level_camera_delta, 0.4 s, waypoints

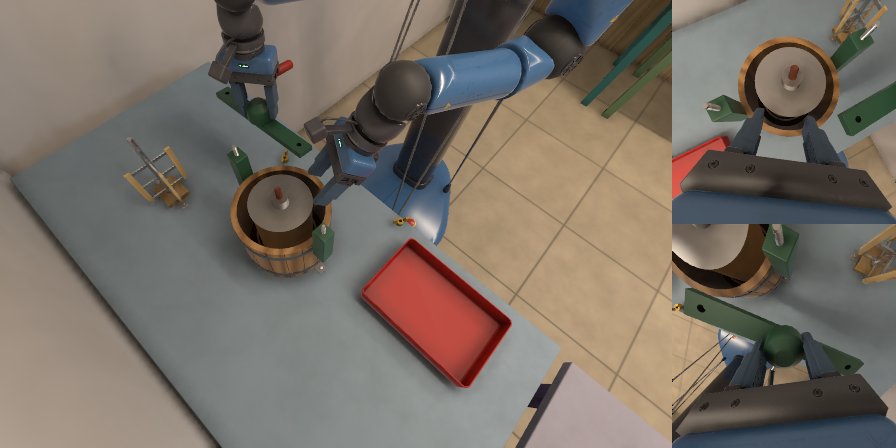R -132 511 489, 3 99 -13, -99 4 14, 51. L -4 508 311, -48 87 -13, -18 5 98, 55. Base. Camera 739, 4 91 42, 100 -5 0

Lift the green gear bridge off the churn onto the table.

R454570548504500501490 L453489492504503511500 B500500500
